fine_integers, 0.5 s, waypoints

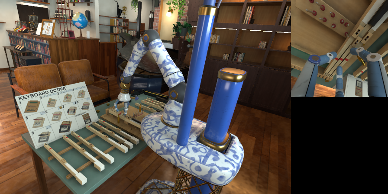R 481 -12 81, 5 2 -100, -4 100 2, 48, tips 0 -17 147, 34 20 146, -34 20 146. Base. Camera -282 758 650, 55 -74 -38, -78 -62 8
48124,-1206,8092,-666,30940,270,4803,0,-1700,14673,3397,1965,14644,-3448,1988,14646,0,0,0

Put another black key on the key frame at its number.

47918,-9014,11092,-667,30952,277,4860,0,-1696,14677,3376,2027,14669,-3454,1976,14654,23,-30,6
